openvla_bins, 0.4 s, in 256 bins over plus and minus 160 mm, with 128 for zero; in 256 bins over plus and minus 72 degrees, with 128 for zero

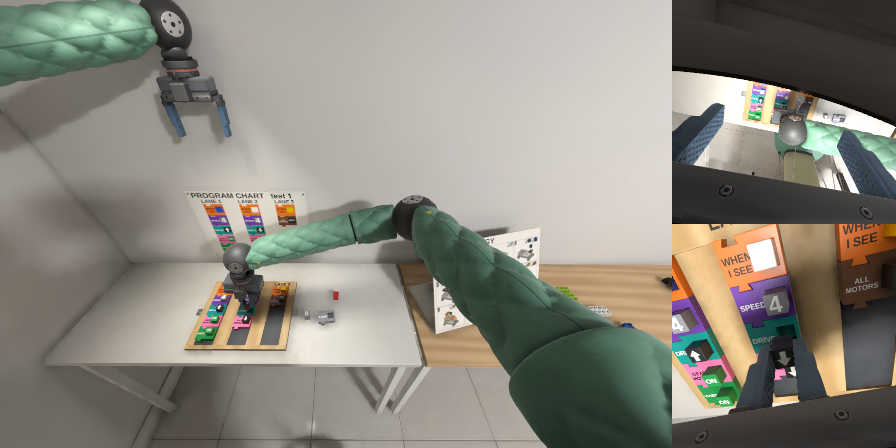R -302 270 764, -11 82 56, 99 9 6, 19. L -344 -241 585, 0 78 63, 100 0 0, 110. Camera 760, 0 -77 -63

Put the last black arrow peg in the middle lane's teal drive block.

129 136 137 129 128 128 0 128 128 128 128 128 128 255
